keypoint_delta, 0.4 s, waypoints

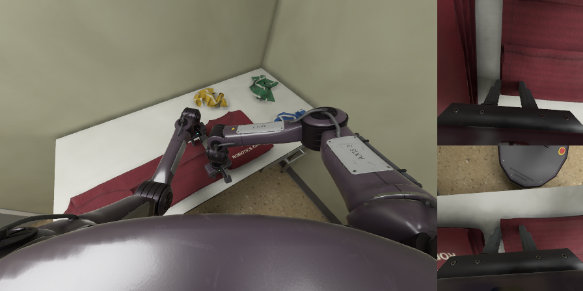R -2 680 265, 0 100 0, -86 0 -51, 36. L -119 680 453, 0 100 0, -86 0 -50, 35. Base. Head 0 57. Camera 1502, 0 84 54, 100 0 0

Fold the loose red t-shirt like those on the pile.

R500502500 L500507499500500501500499501 B500500500
